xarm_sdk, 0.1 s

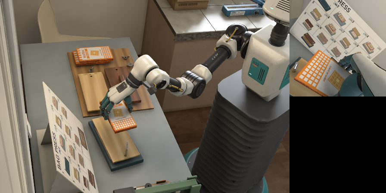R 713 -201 175, 0 0 -100, 96 -27 0, 88, tips 15 -5 125, 21 98 125, 4 97 126, -13 97 122, -28 94 107. Base. Camera 1440 604 1251, -55 -51 -67, -75 65 12
arm.set_servo_cartesian([712.8, -201.4, 174.6, -179.7, 0.1, 74.3])
arm.set_gripper_position(776)
arm.move_thumb(15.1, -5.3, 124.7)
arm.move_index(20.6, 97.6, 125.4)
arm.move_middle(4.2, 97.2, 125.7)
arm.move_ring(-12.8, 97.5, 122.4)
arm.move_little(-27.5, 94.1, 107.4)
base.move(0.0, 0.0, 0.0)

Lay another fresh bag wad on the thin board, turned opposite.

arm.set_servo_cartesian([712.9, -200.8, 164.7, -179.7, 0.0, 74.3])
arm.set_gripper_position(647)
arm.move_thumb(14.1, 10.0, 126.8)
arm.move_index(20.3, 89.9, 126.6)
arm.move_middle(4.1, 91.0, 126.2)
arm.move_ring(-12.8, 95.2, 122.6)
arm.move_little(-27.5, 94.1, 107.5)
base.move(-0.1, -0.3, 0.0)
